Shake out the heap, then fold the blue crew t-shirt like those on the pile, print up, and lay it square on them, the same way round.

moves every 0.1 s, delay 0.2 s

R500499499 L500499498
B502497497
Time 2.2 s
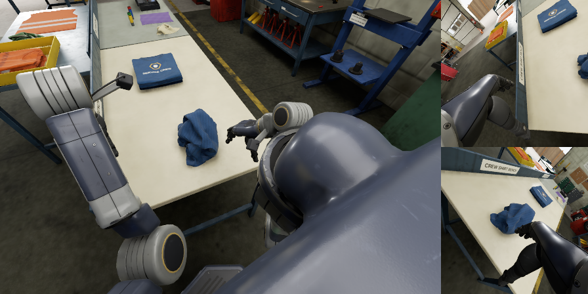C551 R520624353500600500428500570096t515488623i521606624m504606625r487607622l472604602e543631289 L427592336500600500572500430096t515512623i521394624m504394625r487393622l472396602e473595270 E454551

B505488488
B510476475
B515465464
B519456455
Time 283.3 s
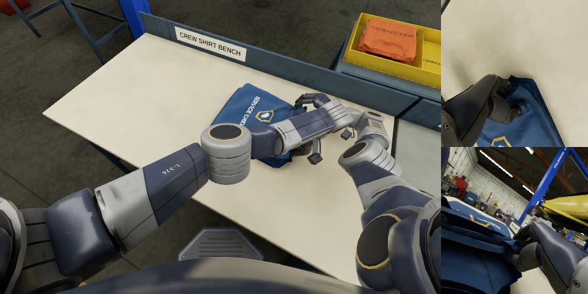C560 R582649383439571535449431550014t516537622i521564624m504567625r488564622l472566610e587601300 L558649340438571535429431513020t515467624i521431625m504432625r487435622l472433609e504578296 E500560

R498498498t499497501 Li500499500
Rr500499500
Rl500499500 Lt500501500
Rt500499500r500499500
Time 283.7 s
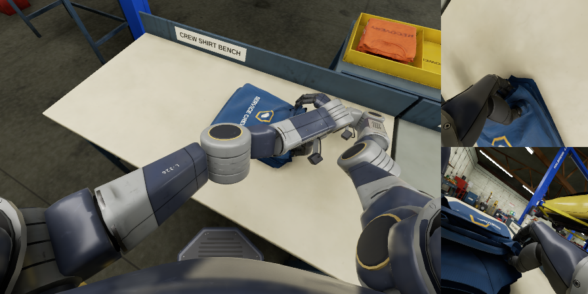C560 R582649383439571535449430550018t516533623i521565625m504566625r488563622l472564610e587601300 L558649340438570535429431513020t515468624i521432625m504432625r487436622l473435609e504578296 E500560

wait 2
Ri500501500
R497497497 L497498498
L496498498
hold
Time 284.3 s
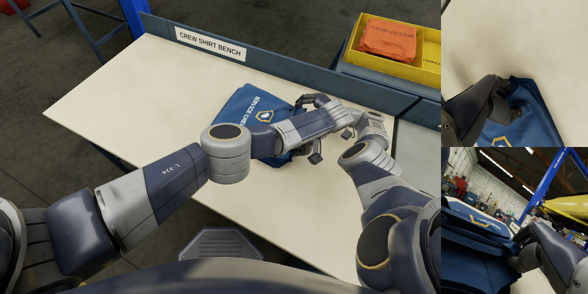C560 R582649383439571535449431550020t516531624i521565625m504566625r488562622l472563609e587601300 L558649340438570535429431513022t515469624i521431625m504432625r487436622l472435609e504578296 E500560

hold
hold
hold
hold
R501498496500500499500 L501499497500500498500
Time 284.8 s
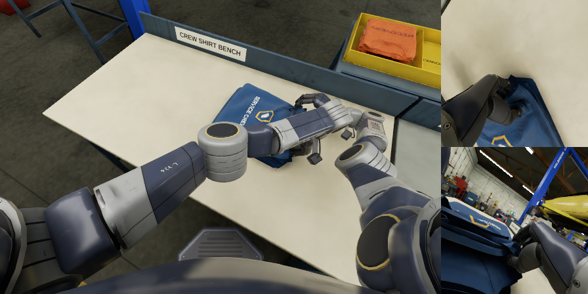C560 R582648383439571535449430550020t516531624i521566625m504566625r488562622l472563609e586602300 L558648339438570535429431513022t515469624i521431625m504432625r487436622l472435609e503578298 E500560

R504498495499500497500 L504499495499501496500
R508498493498501495500 L507498493498501495500
R510498492498501494500 L510498492498500493500
R512498491498500494500 L511497491498500492500
R513497492499500495500 L510497491498501493500
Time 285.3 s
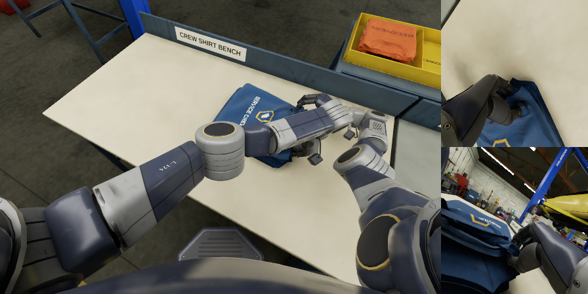C560 R585648382442574534446433552020t516531624i521566625m504566625r488562622l472563609e585604298 L560649338442574534426435515022t515469624i521431625m504432625r487436622l472435609e502579298 E500560

R512495493499500495500 L510496491497501493500
R511494493498500494500 L510495491497500493500
R509492494498500494500 L507493492498500494500
R506491495498500495500t499493501i500503500m500503501r500508500l500508500 L504491493498500495500t500507500m500498500r500494500l500494500
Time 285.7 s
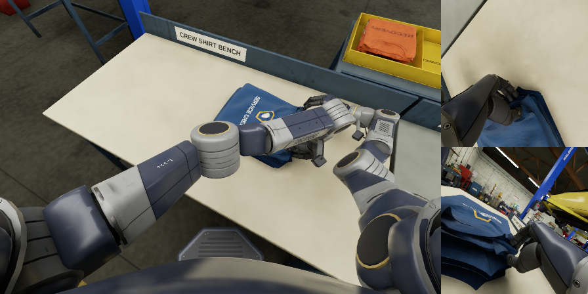C560 R591648379448579533441439553020t516531624i521566625m504566625r488562622l472563609e586606296 L566648335451581532419444518022t515469624i521431625m504432625r487436622l472435609e499581300 E500560

R504489495498500495500 L502490494498500495500
R503488496498501495500i500503500m500503500l500507500 L501488495499500495500e492499509
R503486496498501496500t500498500 L501486495499501496500l500498500
R502483496499500496500 L501484496498501496500
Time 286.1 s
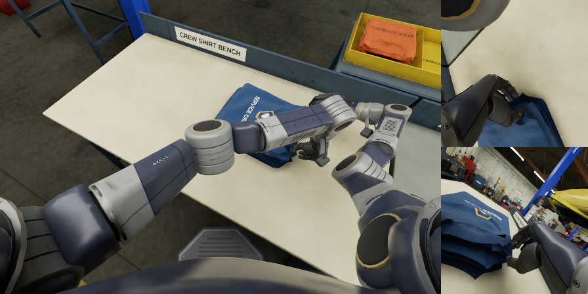C560 R595644377455584530436446555027t515526624i521568625m504568626r488567622l472569610e585607295 L569645332458586529415451520027t515473624i521431625m504431625r487432622l472430609e496582303 E500560

R502481497499500495500 L501482496498500495500
R501481498498500496500 L500481497498500495500
R500483498498500497500 L498484498498500497500
R499487499499500497500 L499487498499500498500
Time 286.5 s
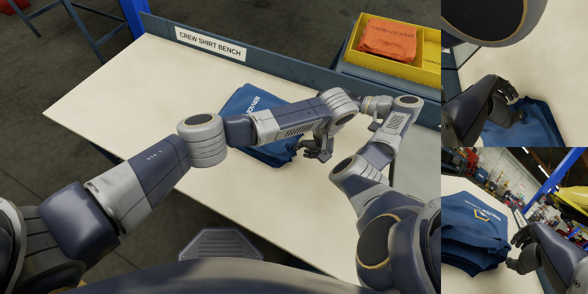C560 R597637376462588528433453557030t515524624i521569625m504569625r488569622l472571610e584608295 L571637330465590527411459522030t515475624i521431625m504431625r487430622l472428609e491582307 E500560

R499492499 L499492499
L499497499500500499500
hold
hold
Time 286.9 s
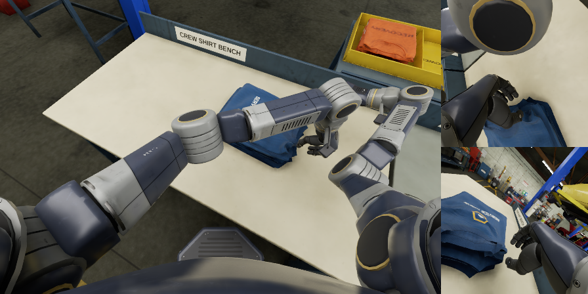C560 R597633375465590527431456558030t515524624i521569625m504569625r488569622l472571610e584608295 L571633330467591526410462522030t515475624i521431625m504431625r487430622l472428609e490581308 E500560

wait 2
R499500499 L499500499
hold
R500499499
hold
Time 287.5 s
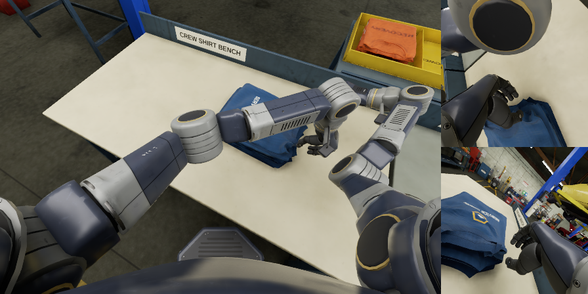C560 R597633375465590527432456558030t515524624i521569625m504569625r488569622l472571610e584608295 L571633330468591525410462522030t515475624i521431625m504431625r487430622l472428609e490581308 E500560

R499499499
hold
L495496501500498499500t500510500i500490500m500491500r500490500l500491500
L487491506500495496500t500518500i500482500m500483500r501484500l500482500
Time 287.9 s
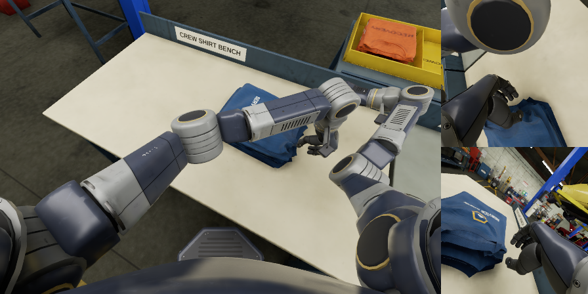C560 R597633376465590527432456558030t515524624i521569625m504569625r488569622l472571610e584608295 L571633330468591525410462522030t515475624i521431625m504431625r487430622l472428609e490581308 E500560

L478486512499492493500t500525501i500476500m500478501r500476500l500481499
L470482517499490491500t500526500i500478500m500474500r500474500l501482495
L467482519499488490500t500520499i500481499m500479500l501488495e459510514
L468484521499487489500r500490499l500492496
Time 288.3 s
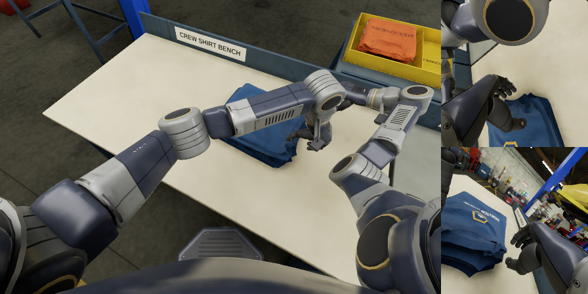C560 R597633376464590527432456558030t515524624i521569625m504569625r488569622l472571610e584608295 L565628334473594522406469514071t515497625i521410626m504411626r487410622l472409609e482584312 E500560

L469489521498487490500i500495499r500495499l499493496
L470494522498487491500l499495497
L472498523499486492500l499495497
L473499524499485493500
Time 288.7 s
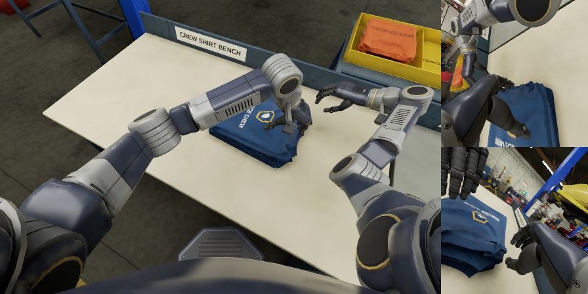C560 R598633375465590527432456558030t515524624i521569625m504569625r488569622l472571610e584608295 L552623343484597516401485496096t515512623i521395624m504394625r487394622l473400605e465589316 E500560

L474500525498485494500
L474500526498485494500
L475501526498485493500
L475501527498485493500
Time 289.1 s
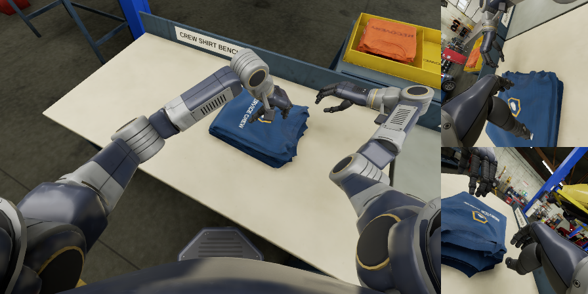C560 R598633375465590527432456558030t515524624i521569625m504569625r488569622l472571610e584608295 L541623355492599510404495474096t515512623i521395624m504394625r487393621l473399604e454595314 E500560

L475501527499485494500
L475501528499485494500e486503497
L474505529499484495500
L474509530498484497500
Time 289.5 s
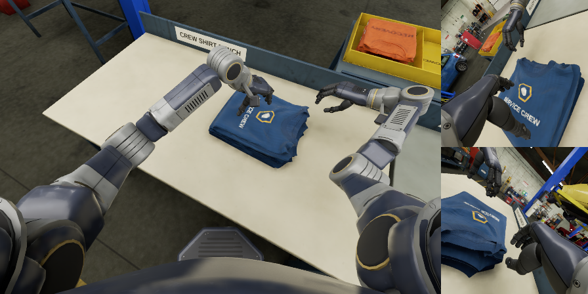C560 R598633375465590527432456558030t515524624i521569625m504569625r488569622l472571610e584608295 L530624367500600507412503452096t515512623i521395624m504394625r487393621l473399604e447599312 E500560

L475516531498484499500
L475523533499484501500
L477526530499486501500
L482522523499489500500
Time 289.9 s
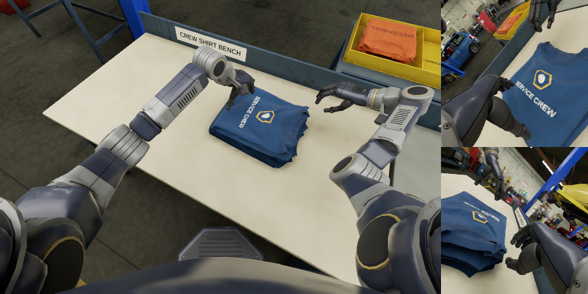C560 R598633375465590527432456558030t515524624i521569625m504569625r488569622l472571610e585608295 L518631383502600504429504430096t515512623i521394624m504394625r487393621l473399604e443600311 E500560

L488514514500493500500
L494505506
L498500500500499500500
hold
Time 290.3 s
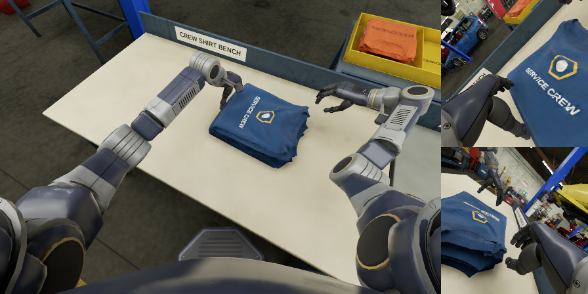C560 R598633375465590527432456558030t515524624i521569625m504569625r488569622l472571610e585608295 L513638390501600503437503422096t515512623i521394624m504394625r487393621l473399604e444600311 E500560

hold
hold
R493500501499500499500t500505500i500496500m500496500r500495499l500496500 L501501498
R486501504498500498500t500506500i500495500r500494499l500495500 L504504498
R479503506498500497500i500495500m500495500r500494500l500495500 L506507497500499500500
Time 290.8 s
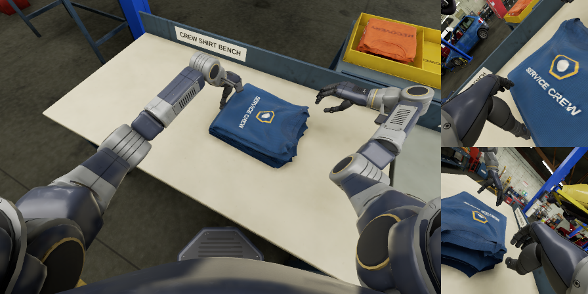C560 R598633375465590527432456558030t515524624i521569625m504569625r488569622l472571610e584608295 L513638390501600503438503422096t515512623i521394624m504394625r487393621l473399604e444600311 E500560

R476504507497500497500t500505500i500495500m500495500r500495500l500494500 L506508497
R475506507497500497500t500504500i500495500m500495500r500495500l500494500 L506509497500499500500
R476508507497501496500t500504500i500495500m500495500r500495500l500494500 L505509497500498500500
R478509506497501496500t500504500i500495500m500495500r500495500l500495500 L505509497
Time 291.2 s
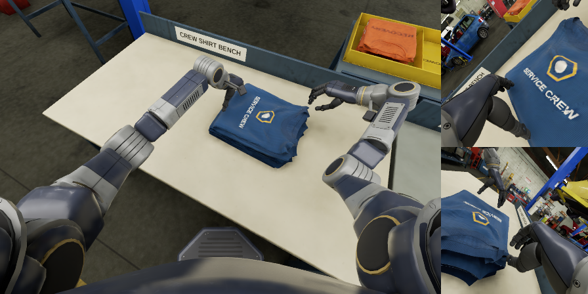C560 R590635378468592523430461559018t515531624i521563625m504564625r488563622l472565610e580610295 L516641390501600502438503421096t515512623i521394624m504394625r487393621l473399604e446600311 E500560

R479509506497500497500t500504500i500496500m500495500r500497500 L504509498500499500500
R479511506497500497500t501508497i500495498m500498499 L502510498500498501500
R480514505496500497500t500502500i500498500m500498500 L501510498499498501500
R481516505497500497500t501508497i500495498m500498499 L501510498
